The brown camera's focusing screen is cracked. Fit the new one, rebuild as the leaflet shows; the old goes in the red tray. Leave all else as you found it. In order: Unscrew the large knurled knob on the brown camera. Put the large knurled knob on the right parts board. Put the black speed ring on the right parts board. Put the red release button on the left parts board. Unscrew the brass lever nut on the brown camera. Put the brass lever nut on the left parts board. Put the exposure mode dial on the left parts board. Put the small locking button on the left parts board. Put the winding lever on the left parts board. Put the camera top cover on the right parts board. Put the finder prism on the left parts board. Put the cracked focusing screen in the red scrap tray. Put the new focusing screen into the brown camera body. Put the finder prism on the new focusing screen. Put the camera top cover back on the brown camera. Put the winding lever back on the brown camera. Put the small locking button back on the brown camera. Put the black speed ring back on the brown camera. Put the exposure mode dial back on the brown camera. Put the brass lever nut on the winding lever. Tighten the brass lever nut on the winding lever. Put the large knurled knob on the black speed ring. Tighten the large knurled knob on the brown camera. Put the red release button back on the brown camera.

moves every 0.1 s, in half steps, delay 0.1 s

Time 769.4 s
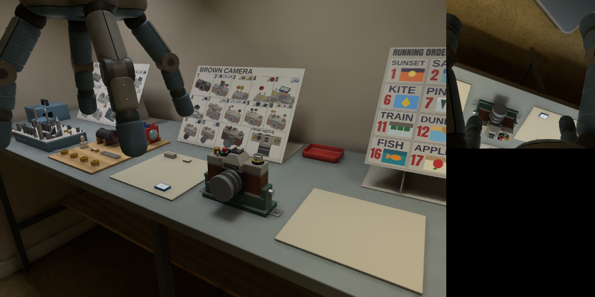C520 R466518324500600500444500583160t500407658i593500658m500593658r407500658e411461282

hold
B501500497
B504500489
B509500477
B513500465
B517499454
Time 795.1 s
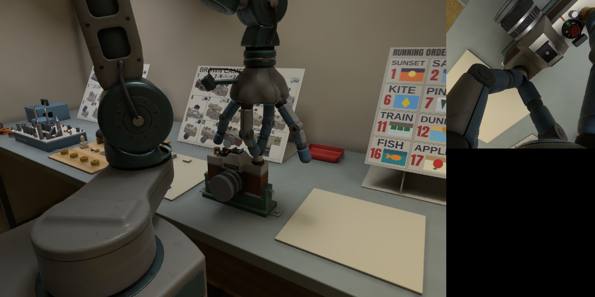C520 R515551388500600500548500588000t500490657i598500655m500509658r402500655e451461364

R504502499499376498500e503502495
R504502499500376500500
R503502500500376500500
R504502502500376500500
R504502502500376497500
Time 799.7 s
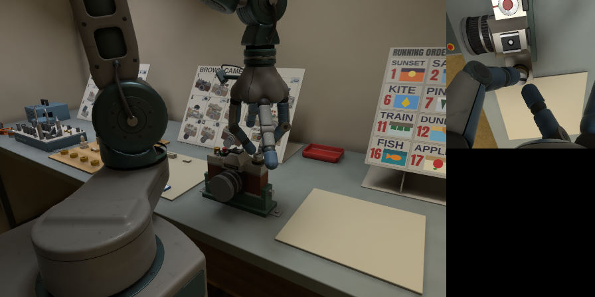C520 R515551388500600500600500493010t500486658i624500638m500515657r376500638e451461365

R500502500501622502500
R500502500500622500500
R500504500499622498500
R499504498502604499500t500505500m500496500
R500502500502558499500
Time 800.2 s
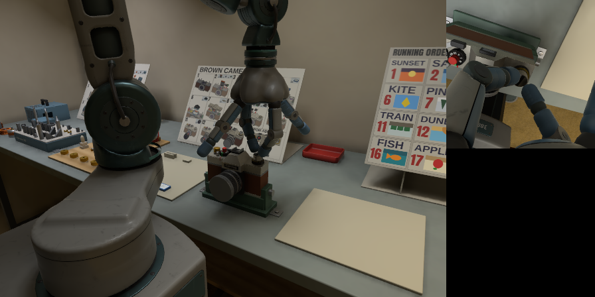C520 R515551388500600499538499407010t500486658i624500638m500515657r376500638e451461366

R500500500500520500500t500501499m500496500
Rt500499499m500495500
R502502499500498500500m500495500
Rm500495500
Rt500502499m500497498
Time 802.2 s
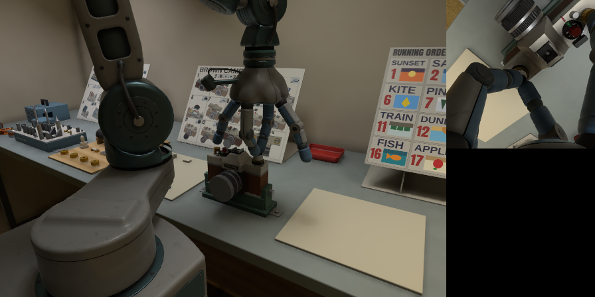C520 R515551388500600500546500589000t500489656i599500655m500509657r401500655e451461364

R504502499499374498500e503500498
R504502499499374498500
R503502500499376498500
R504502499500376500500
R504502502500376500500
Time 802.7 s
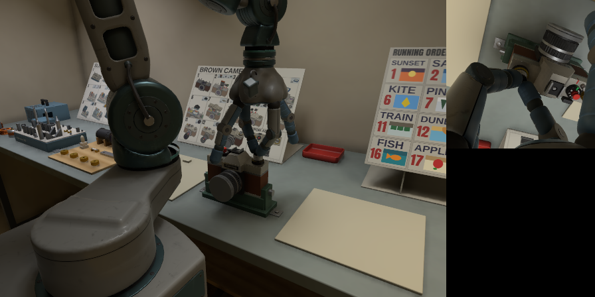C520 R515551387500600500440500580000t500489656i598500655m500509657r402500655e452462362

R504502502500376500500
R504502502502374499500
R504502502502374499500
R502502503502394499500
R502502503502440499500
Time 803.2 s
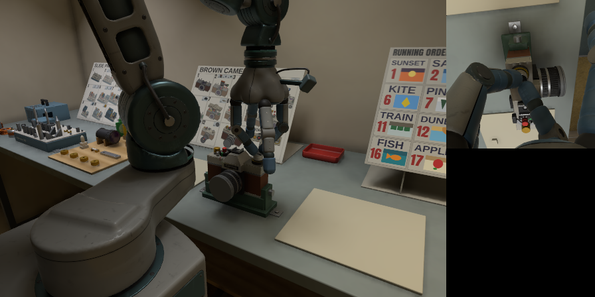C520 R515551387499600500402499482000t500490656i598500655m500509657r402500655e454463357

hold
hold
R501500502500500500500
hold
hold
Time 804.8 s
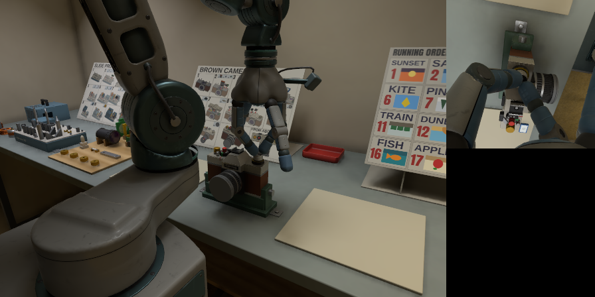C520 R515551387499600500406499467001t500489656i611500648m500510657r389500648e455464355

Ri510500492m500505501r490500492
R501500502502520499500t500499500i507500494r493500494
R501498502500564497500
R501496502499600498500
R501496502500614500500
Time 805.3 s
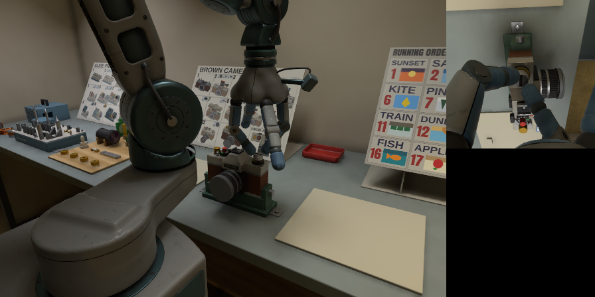C520 R515551387500600500400500496010t500485657i624500638m500515657r376500638e454464356

R501498502500616500500
R500500500500616500500
R500500500500614500500
R500500500500614500500
R500500500500616500500
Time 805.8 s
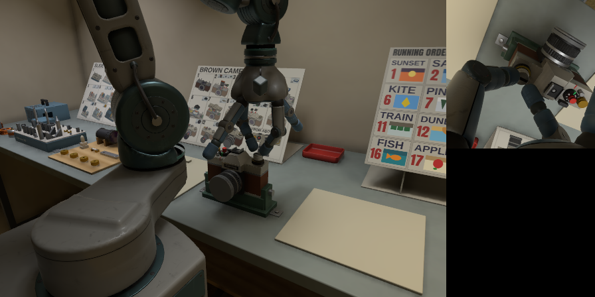C520 R515550388500600500447500585010t500485657i624500638m500515657r376500638e452462360

R500500500500616500500
R500500500502614499500
R500500500502614499500
R500500500500616500500
R500500500500616500500
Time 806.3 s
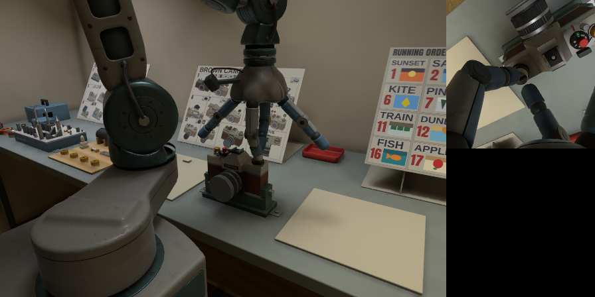C520 R515550388500600500538500593010t500485657i624500638m500515657r376500638e451462363

R500500500500614500500
R500500500500614500500
R502500499502616499500
R500500500502616499500
R500500500503616500500
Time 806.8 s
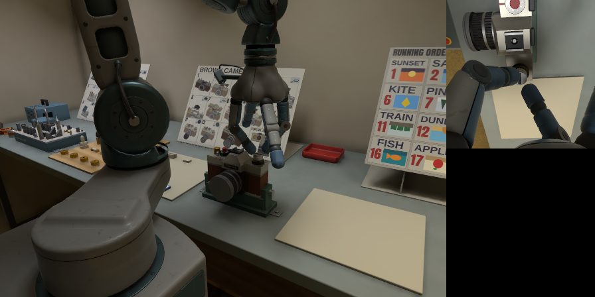C520 R515550388500600499599500513010t500485657i624500638m500515657r376500638e451461365

R500500500501614502500
R500500500500614500500
R500500500500616500500
R500500500500616500500
R502500499500616500500
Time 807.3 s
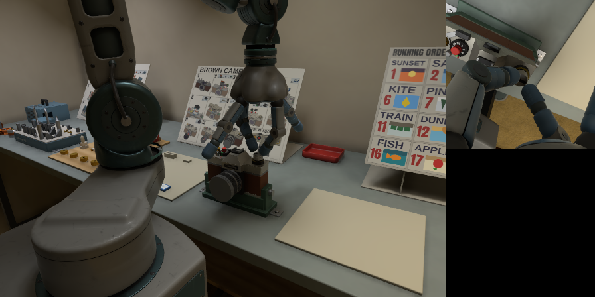C520 R515550388500600500551500414010t500485657i624500638m500515657r376500638e451461366

R500500500500614500500
R500502500502614499500
R500502500502616499500
R499504498500616500500
R500504500500594500500t500505500m500496500
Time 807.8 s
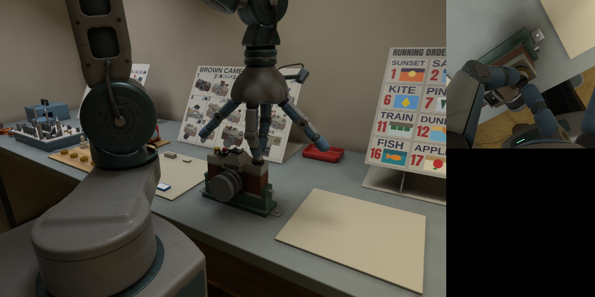C520 R515551388500600500451500413010t500485657i624500638m500515657r376500638e451461367

R500502500500550500500
Rt500505500m500495500
Rt500505500m500495500
Rt500505500m500494500
Rm500494500
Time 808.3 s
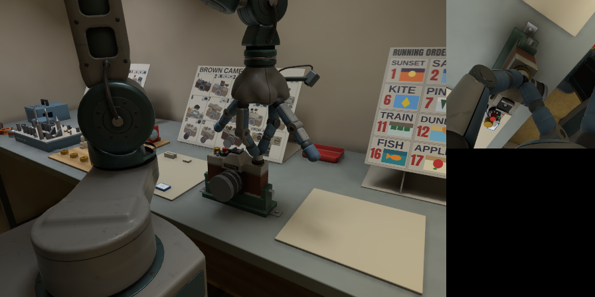C520 R515551387500600500425500434001t500491658i624500638m500512658r376500638e451461367

Rt500505497i498500501m500492496r502500501
Rt500510493i493500506m500485490r507500506
Rt500515490m500479485
Ri493500505r507500505
Ri493500505r507500505
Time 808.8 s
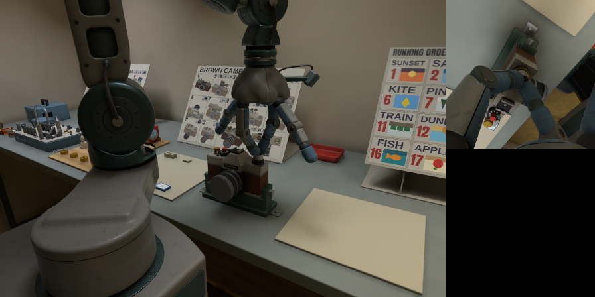C520 R515551388500600500425500434000t500491658i619500643m500510658r381500643e451461367

Rt500514491i493500505r507500505
Ri493500505r507500505
Ri493500505r507500505
Ri493500504r507500504
R500502500500494500500i493500504r507500504
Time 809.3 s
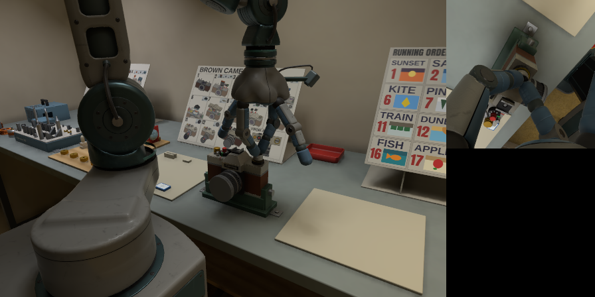C520 R515551387500600500425500434000t500491657i609500650m500510658r391500650e451461367

R500502500500456500500i492500504r508500504
R500502500500412500500
R500502500500388500500i495500503r505500503
R500502500500384500500
R500502500500382500500i497500502r503500502
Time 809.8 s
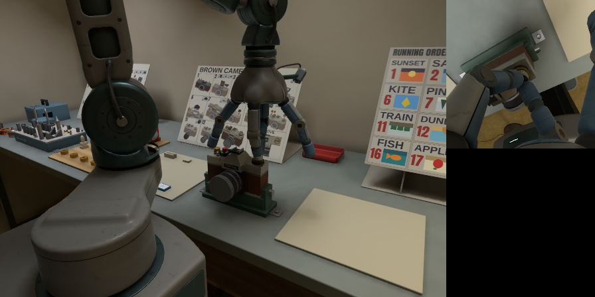C520 R515551388500600500467500406000t500491657i600500654m500510658r400500654e451461366

R500502500500382500500e500500503
R502502499500382500500
R502502499500382500500
R502502499500382500500
R502502499500382500500
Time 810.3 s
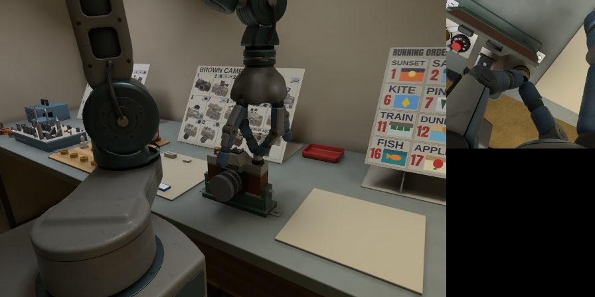C520 R515551388500600500574500432000t500491657i597500656m500510658r403500656e451461366

R502502499500384500500
R503502500498384501500
R503502500498382501500
R503502500500382500500
R503502500502382499500e499500498
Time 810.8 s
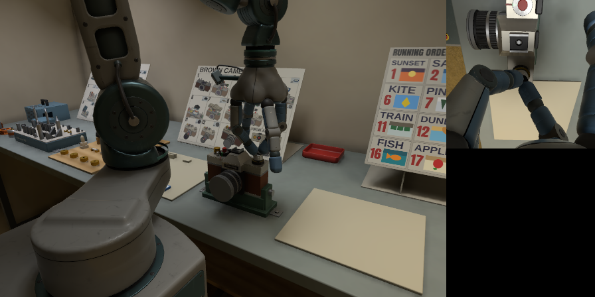C520 R515551387499600500595501530000t500491658i597500656m500510658r403500656e451461365

R503502500500382500500
R503502500499384498500
R503502500499384498500
R501502502500384500500
R501502502500382500500
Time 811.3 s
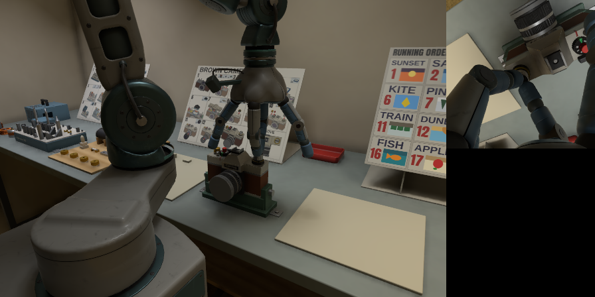C520 R515551387500600500531500595000t500491657i597500656m500510658r403500656e451461364

R501502502500382500500
R501502502500382500500e502502493
R501502502500384500500
R501502502500384500500
R501502502500382500500
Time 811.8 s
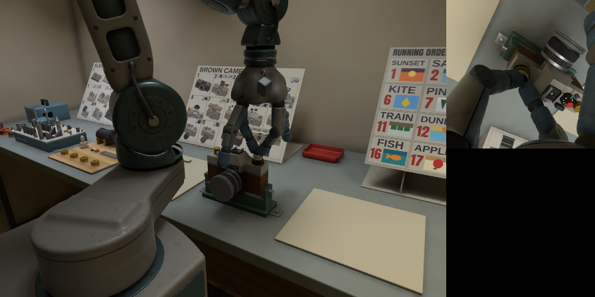C520 R515551387500600500425500567000t500491657i597500656m500510658r403500656e452462361

R501502502500382500500
R500502500502384499500
R500502500500388500500e505504483
R500500500500424500500
R498498501
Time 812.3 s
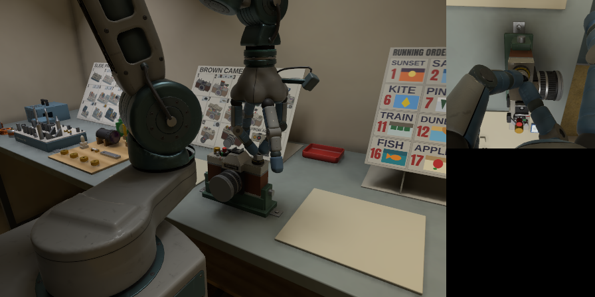C520 R515551387500600499404500472000t500491657i597500656m500510658r403500656e454464356

R500494500
R500492500500500500500
R500490500
R500490500
R500492500
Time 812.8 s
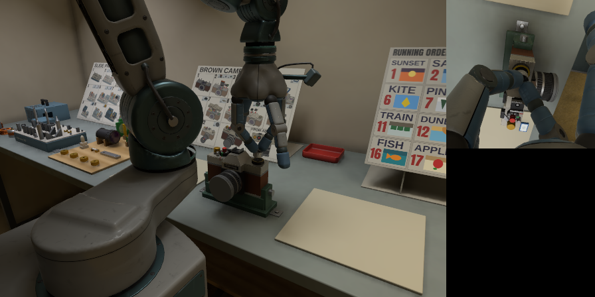C520 R515549387500600500406500466000t500491657i597500656m500510658r403500656e453464356

hold
hold
hold
R507490499500504500500
R519482498500516500500
R540486496500548500500
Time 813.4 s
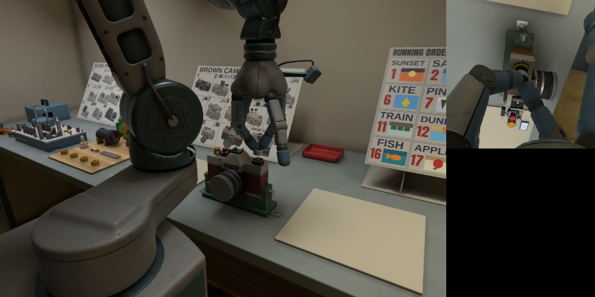C520 R515548388500600500406500467000t500491657i597500656m500510658r403500656e453464355

R556496494501580502500
R562504495500600500500
R558506493500608500500
R555508495500610500500
R556510494502610499500
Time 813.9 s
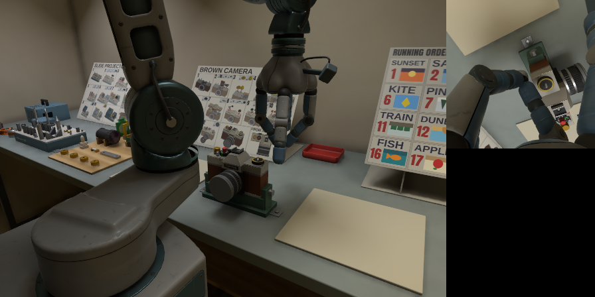C520 R528546386499600500407500536000t500491657i597500656m500510658r403500656e464461361

R556512494499610498500
R553512494499610498500
R555512495499610498500
R555514495502610499500
R552516495502610499500
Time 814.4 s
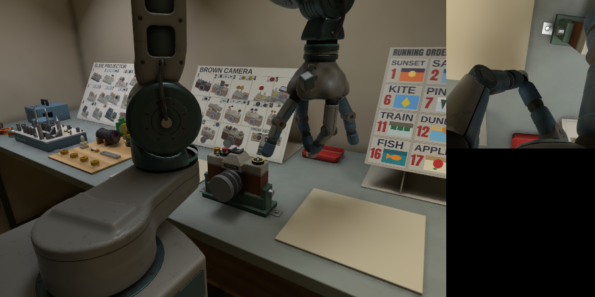C520 R543549384500600499481500598000t500491657i597500656m500510658r403500656e478461366

R552520495502610499500
R551522493500610500500
R549526494500610500500
R549534494499610498500
R548542496500602497500
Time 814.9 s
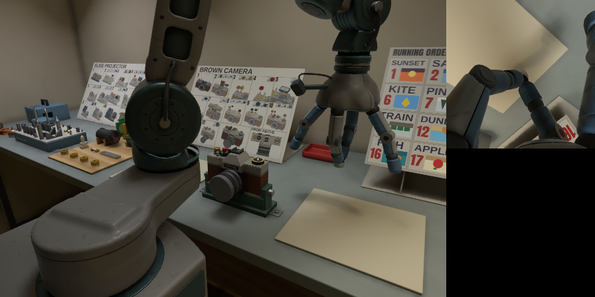C520 R555554383499600500565501576000t500491657i597500656m500510658r403500656e492463369

R542554495502574499500
R535564496502542499500
R522570498502518499500e540526509
R510568500
R501552502
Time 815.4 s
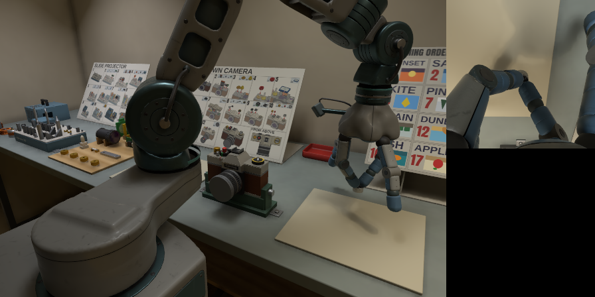C520 R567570382499600500598501518000t500491657i597500656m500510658r403500656e505469370

R500534500499498498500
hold
R498504501
hold
hold
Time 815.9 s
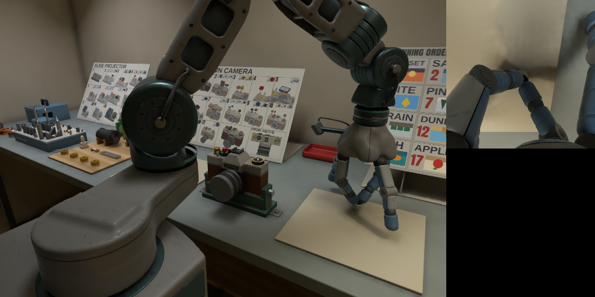C520 R567578382500600500598500518000t500491657i597500656m500510658r403500656e508472371

hold
R500502500
hold
R500504500
R500504500
R500504500
R500502500
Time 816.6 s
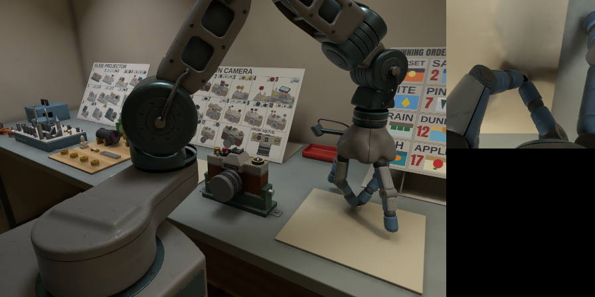C520 R567579382500600500598500518000t500491657i597500656m500510658r403500656e509472372

R500502500
R500504500
R500504500
R500500500
hold
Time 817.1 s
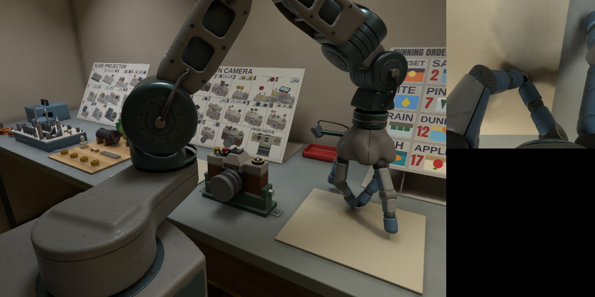C520 R567579382500600500598500518000t500491657i597500656m500510658r403500656e509472372

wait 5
Rt500512493i504500498m500482489r496500498
Rt500503497i515500491m500493495r485500491
Rt500495500m500504499
Rt500492500i519500488m500506500r481500488
Rt500492501i516500488m500508501r484500488
Rt500496501m500505501
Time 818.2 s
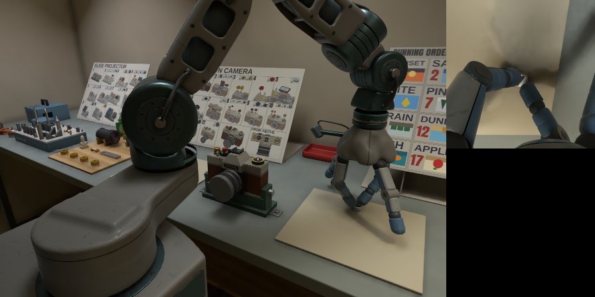C520 R567579382500600500598500518009t500486657i615500645m500513657r385500645e509472372

hold
hold
R500490500
R500476500
R494458499
